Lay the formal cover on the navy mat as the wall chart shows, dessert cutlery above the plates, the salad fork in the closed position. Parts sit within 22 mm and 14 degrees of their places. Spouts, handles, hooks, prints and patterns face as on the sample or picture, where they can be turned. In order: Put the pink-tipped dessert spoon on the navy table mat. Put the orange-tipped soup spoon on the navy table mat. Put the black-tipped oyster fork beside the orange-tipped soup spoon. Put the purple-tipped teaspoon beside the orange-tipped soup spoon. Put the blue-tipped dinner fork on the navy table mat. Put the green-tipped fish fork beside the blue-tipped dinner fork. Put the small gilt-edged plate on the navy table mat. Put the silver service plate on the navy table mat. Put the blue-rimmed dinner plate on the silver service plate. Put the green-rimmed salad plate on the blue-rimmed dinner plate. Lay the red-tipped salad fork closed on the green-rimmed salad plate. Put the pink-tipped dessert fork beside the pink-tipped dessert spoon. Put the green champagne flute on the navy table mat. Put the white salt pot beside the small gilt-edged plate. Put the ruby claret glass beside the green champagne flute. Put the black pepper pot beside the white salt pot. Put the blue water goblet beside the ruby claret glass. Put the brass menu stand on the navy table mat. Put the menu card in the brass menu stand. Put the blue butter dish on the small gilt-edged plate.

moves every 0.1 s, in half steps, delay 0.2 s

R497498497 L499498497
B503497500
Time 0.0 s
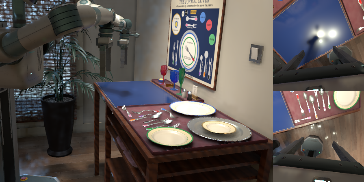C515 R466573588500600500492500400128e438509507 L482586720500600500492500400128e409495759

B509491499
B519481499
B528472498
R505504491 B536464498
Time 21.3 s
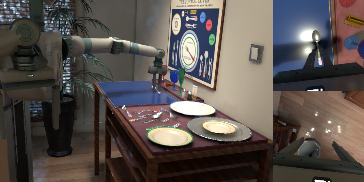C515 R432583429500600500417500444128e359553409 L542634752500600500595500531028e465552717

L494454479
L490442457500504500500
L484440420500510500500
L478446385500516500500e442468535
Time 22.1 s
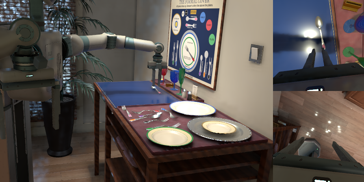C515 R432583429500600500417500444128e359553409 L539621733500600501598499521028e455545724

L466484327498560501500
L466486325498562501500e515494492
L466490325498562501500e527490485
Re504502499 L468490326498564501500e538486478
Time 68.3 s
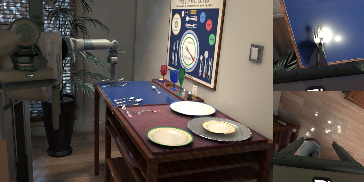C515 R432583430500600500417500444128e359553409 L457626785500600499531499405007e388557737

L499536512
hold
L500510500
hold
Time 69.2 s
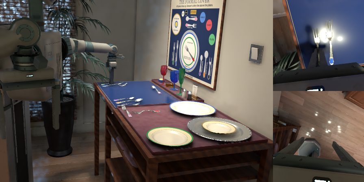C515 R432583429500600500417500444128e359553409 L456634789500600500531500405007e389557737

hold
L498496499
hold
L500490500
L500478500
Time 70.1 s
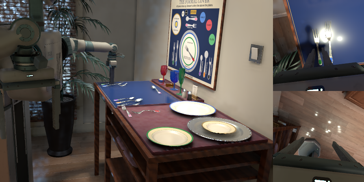C515 R432583430500600500417500444128e359553409 L457630788500600500531500405028e389557737

L563456371508512502500e496504499
L574464355510518503500
L578472348513524504500
L579476344515530505500
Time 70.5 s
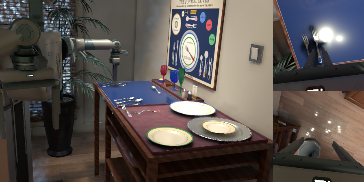C515 R432583429500600500417500444128e359553409 L466622770499600504526504403028e387557737

L579480344520536504500
L579482344522542502500e574484505
L581484345525546501500
L583486345528548498500
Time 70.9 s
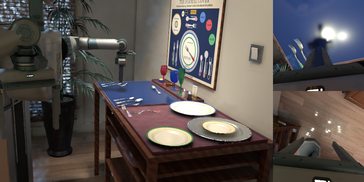C515 R432583429500600500417500444128e359553409 L479619745499599515508515402028e395553738

L585486346528548496500
L584488343528548496500
L586488344527548493500
L586488344526548491500
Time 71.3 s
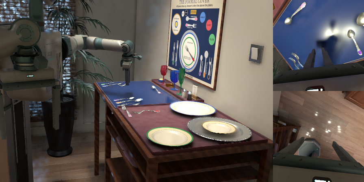C515 R432583429500600500417500444128e359553409 L493617721506595531483531407028e413550738

L588488344526548489500e659474455
L588488343525548486500e667474443
L588488343525548486500e668474431
L589490341523550484500
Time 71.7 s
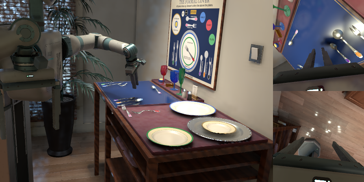C515 R432583429500600500417500444128e359553409 L507615696520589542462546420028e438546732

L589490341523550484500
L591490339522550482500
L590490337521548479500
L590490337519548477500e633496383
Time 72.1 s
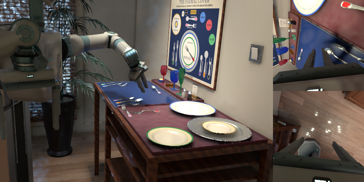C515 R432583429500600500417500444128e359554409 L522614671539580545447560440028e464544718

L590490335518548476500
L590488335516550475500
L591488333514550475500
L591490333512550472500e580508384
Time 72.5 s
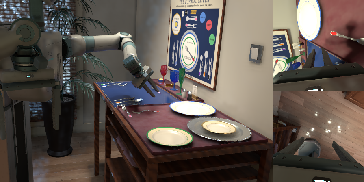C515 R432583429500600500417500444128e359553409 L537612645560569541442572462028e484543699

L591490333510548472500e571506387
L591490333508548471500e561504391
L589492334508544473500e554510395
L589492334505540476500e548510393
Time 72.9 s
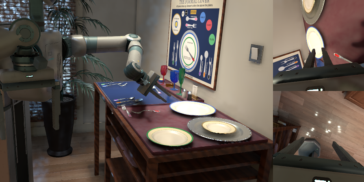C515 R432583429500600500417500444128e359553409 L551611618578557527446582482028e497544681

Re507504498 L588496336504534480500e546516386
L590498337501530482500e539516382
L586502344500524485500
L582504357499516489500
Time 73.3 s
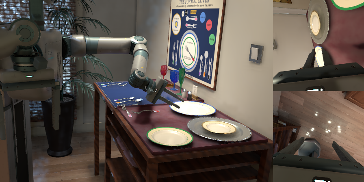C515 R432583429500600500417500444128e359553409 L566611592588547512454588494028e504546662

L569508385500510494500
L555512418
L537510453
L521506479498502499500
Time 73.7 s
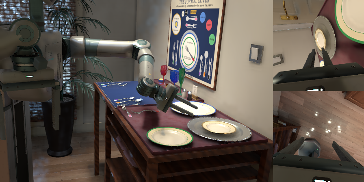C515 R432583429500600500417500444128e359554409 L577612571590542506458591498028e508550645

hold
hold
hold
L499498504
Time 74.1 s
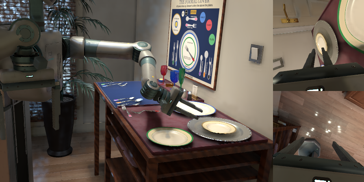C515 R432583429500600500417500444128e359554409 L580613568590542505458591498028e508551643

hold
L499502504500500500540
L501506504500500500540
L507516504500500500527e501508490
L515528506e500516492
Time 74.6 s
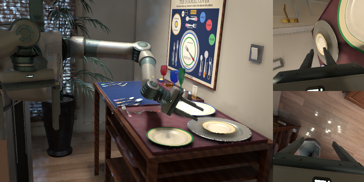C515 R432583429500600500417500444128e359554409 L580614568590542505458591498068e508552643

L525536507e500524487
Re502496499 L537538509e499526489
L543532509e500524485
L542524506e500520485
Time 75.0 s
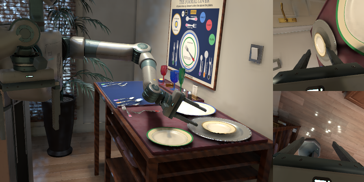C515 R432583429500600500417500444128e359553409 L584618569590542505458591498070e508554642

L536512504e501512490
L526506504
L516502503
L508498502
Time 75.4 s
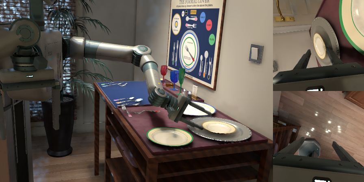C515 R432583429500600500417500444128e359554409 L590622570590542505458591498070e508557640

hold
hold
L499498502500500500460
L499498502500500500460
L499498502500500500460
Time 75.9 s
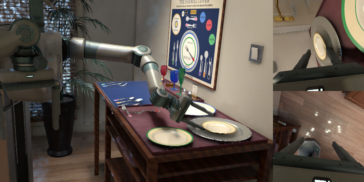C515 R432583429500600500417500444128e359554409 L591622570590542505458591498070e508557640

L498496501500500500463
hold
hold
hold
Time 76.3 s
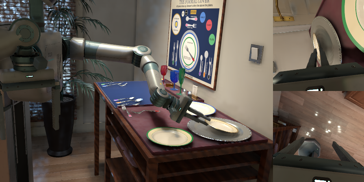C515 R432583429500600500417500444128e359554409 L592622570590543505457590498002e508557640

hold
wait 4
L499486502
L499476504
L494462515
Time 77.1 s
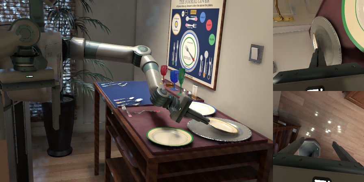C515 R432583429500600500417500444128e359554409 L591622570590543505457590498003e508557640

L487454531
L475452564499498498500e493466560
Re500492500 L464456594499496498500e488464584
L457464619499494498500e481470599
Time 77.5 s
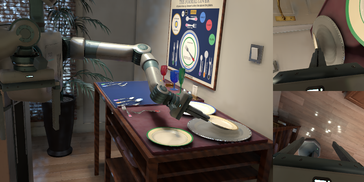C515 R432583429500600500417500444128e359554409 L591618571590543505457590498003e508554643

L451474631501490498500e476478610
L449478637501488498500e470482610
Re507502498 L448480641501484498500e467484605
L445484644501482498500e462486601
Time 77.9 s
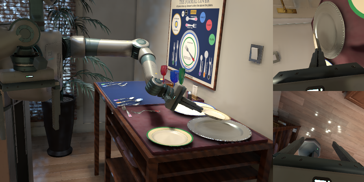C515 R432583429500600500417500444128e358553409 L584612590590542508458591496003e504548662

L444488646500478500500e459492596
L446488647500476500500e456494591
L446490647500474500500e453498588
Re504500499 L446494649501474498500e450500585
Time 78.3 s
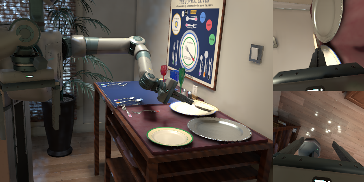C515 R432583429500600500417500444128e358553409 L577610609589542515458591493003e499546675

L444494648501472498500e448500583
L444494648501472498500e444498584
L442496648500472500500e441498581
L444496646500474500500e434504581
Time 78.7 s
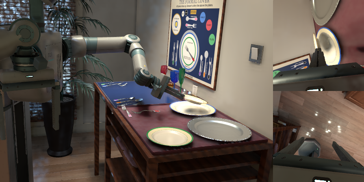C515 R432583429500600500417500444128e359553409 L567609635586542529460591486003e489545693

L444496646501472498500e433500578
L444498646501472498500
L442498646501472498500
L442498646502474499500
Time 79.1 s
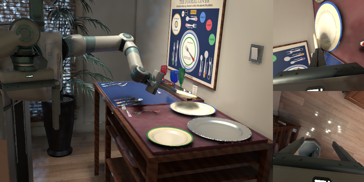C515 R432583429500600500417500444128e358553409 L559609658581543541462590480003e478545706

L440498645502474501500e418504567
L440498645500474500500e414500564
L440498645501472498500
L443500644501472498500
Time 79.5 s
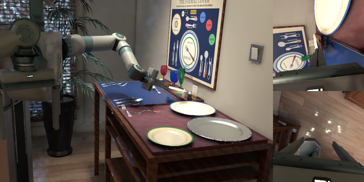C515 R432583429500600500417500444128e358553409 L550609681574543552465590475003e465546718

L441500643501472498500
L441500643501474498500
L441500643501474498500
L441500643502474499500
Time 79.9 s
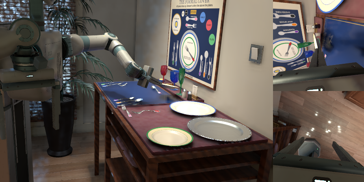C515 R432583429500600500417500444128e358553409 L541609704565543563470590470003e450547727

L441502643502474501500
L439502643502472501500
L439504643502472501500
L440504641501474498500
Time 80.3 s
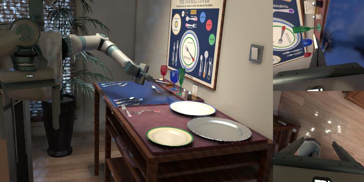C515 R432583429500600500417500444128e358553409 L532610727556543571474590466003e435549733

L440506641501476498500
L440506641501478498500
L440506639502478499500
L440510639502482499500e437510509
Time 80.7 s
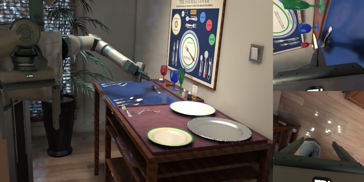C515 R432583429500600500417500444128e359553409 L523611749545543578479590462003e423551736

L443514637502484501500e440512505
L444518634502488501500e444514504
L448522626e451512504
L454528605502494499500e464510502
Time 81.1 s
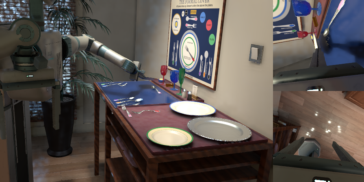C515 R432583429500600500417500444128e359553409 L514613772537543582483590461003e413552738

L463534583
L476534551
L487534530
L492528512
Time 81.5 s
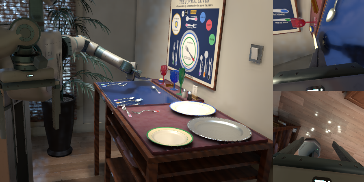C515 R432583430500600500417500444128e359553409 L508618788534542584484591461003e408553738

L497520503
L498512499
hold
hold
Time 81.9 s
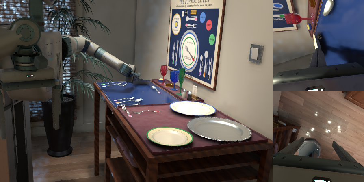C515 R432583429500600500417500444128e359553409 L507623791534542584484591461003e410553738

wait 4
L499496498
L499496496
hold
hold
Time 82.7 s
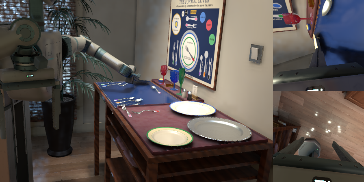C515 R432583429500600500417500444128e359553409 L507624791534542584484591461003e410553738

hold
hold
L498496499500500500540
L498496499500500500540
L498496499500500500540
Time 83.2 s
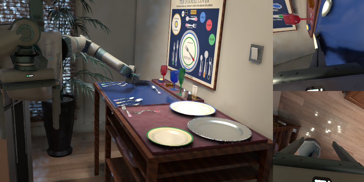C515 R432583429500600500417500444128e359553409 L507624790534542584484591461005e410553738

L498498499500500500527
hold
hold
hold
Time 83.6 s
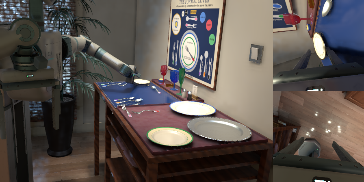C515 R432583429500600500417500444128e359553409 L507624790534543584484590461070e410553738

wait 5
L494496492
L488496478
L482490461
L476480447
L474454440
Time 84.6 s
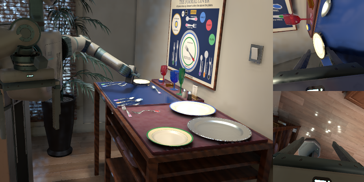C515 R432583429500600500417500444128e359553409 L506623788534543584484590460070e409553738

L473420438
L477404445
L481410459
L486436475
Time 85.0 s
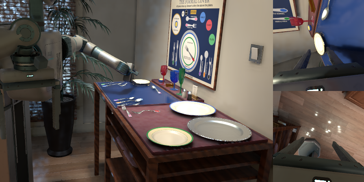C515 R432583429500600500417500444128e359553409 L502614778534543584484590460070e402554738

L493464488
hold
hold
hold
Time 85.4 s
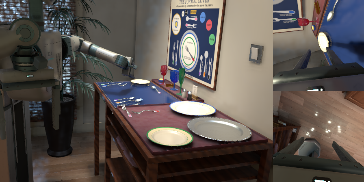C515 R432583429500600500417500444128e359553409 L501606775534543584484590460070e398554738

hold
hold
hold
L498500501
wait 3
B500500501
B497499510
B493498527
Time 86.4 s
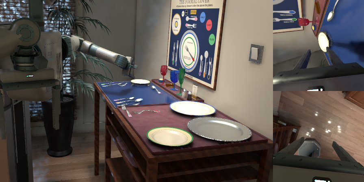C515 R432583429500600500417500444128e359553409 L500606775534543584484590461070e398554738

B488496544
L494498500 B485495556
B483495561
B484495560
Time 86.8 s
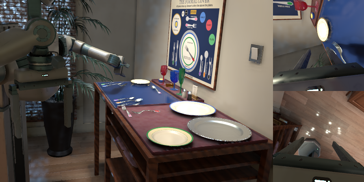C515 R444583436500600500424500435128e373553407 L471606787524543587489590459070e374554738

B487496551
B491497536
B496498518
hold
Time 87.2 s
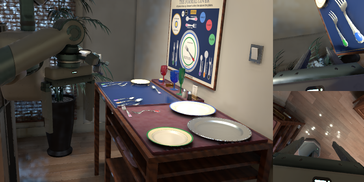C515 R458583446500600500435500424128e393553407 L432606797511543590495590458070e344554735

hold
hold
hold
hold
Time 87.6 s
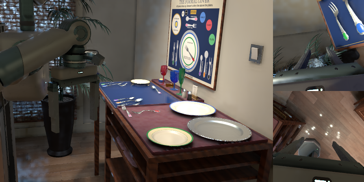C515 R459583446500600500436500423128e394553407 L430606797510543590495590458070e342554734

hold
hold
L505488492500500500540
L514480478
